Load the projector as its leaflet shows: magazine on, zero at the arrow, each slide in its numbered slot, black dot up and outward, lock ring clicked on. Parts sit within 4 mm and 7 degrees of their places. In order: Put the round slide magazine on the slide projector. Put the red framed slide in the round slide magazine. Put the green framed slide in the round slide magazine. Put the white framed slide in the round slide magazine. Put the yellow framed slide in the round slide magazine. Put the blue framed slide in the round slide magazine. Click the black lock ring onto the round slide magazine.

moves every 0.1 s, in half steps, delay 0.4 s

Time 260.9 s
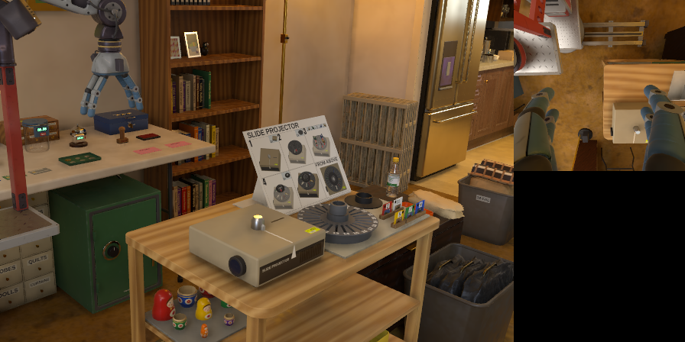C518 R405577624500600501570499571126t518426647i518574647m482574647r482426647e328493573

hold
R500494502
R497482503e494482507
R495466503e488464516
R495450505e485452521
R498444501e485454521
R500448502e485456521
R500456500e486456523
R500458498e488456526
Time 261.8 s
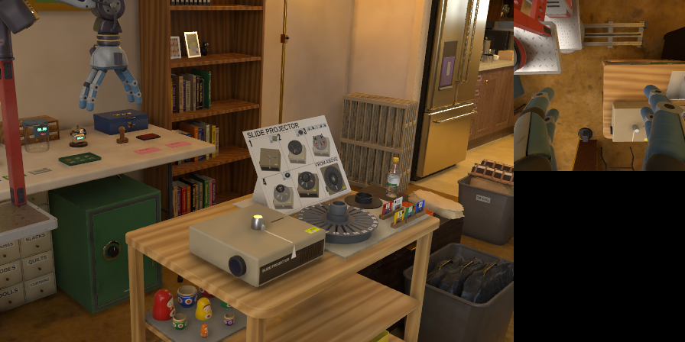C518 R404569625500600501570499571126t518426647i518574647m482574647r482426647e326487575

R501462496e488456526
R505474495e492462525
R507490496
hold
hold
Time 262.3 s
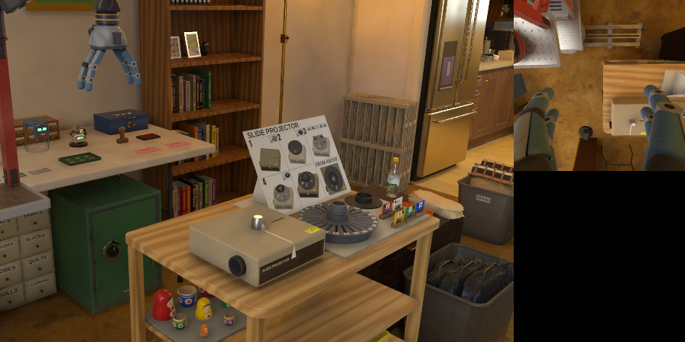C518 R404557624500600501570499571126t518426647i518574647m482574647r482426647e323476581

R498498501
hold
B500501500
B500505500
B500511500
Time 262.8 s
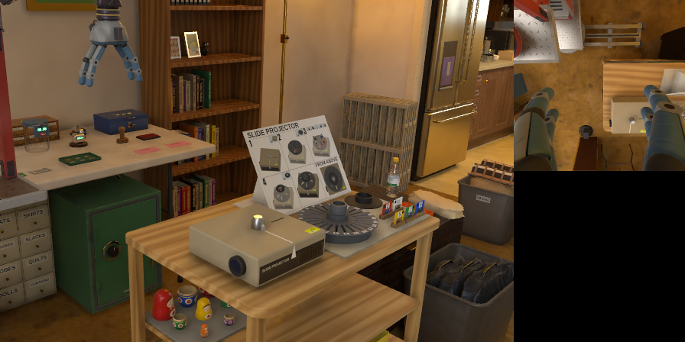C518 R405557624500600501570499571126t518426647i518574647m482574647r482426647e323473583

B500518500
B501525500
B501532500
B500538500
B500543500
